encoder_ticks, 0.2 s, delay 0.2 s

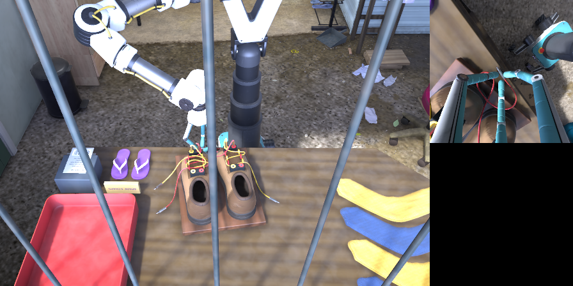R joints 92 62 -124 121 -108 62 138, 338 -238 811, 0 0 -100, -27 96 0, 14, tips 0 -14 199, 12 6 199, -11 7 199. Torso joints 402. Base. Camera 1298 -304 1835, -69 8 -72, 14 99 -2
3099,2750,639,3425,824,2756,3619,14,0,-14,199,12,6,199,-11,7,199,402,0,0,2048

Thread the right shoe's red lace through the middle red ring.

3097,2749,638,3423,822,2754,3619,0,0,-5,200,6,3,200,-5,2,200,402,0,0,2048
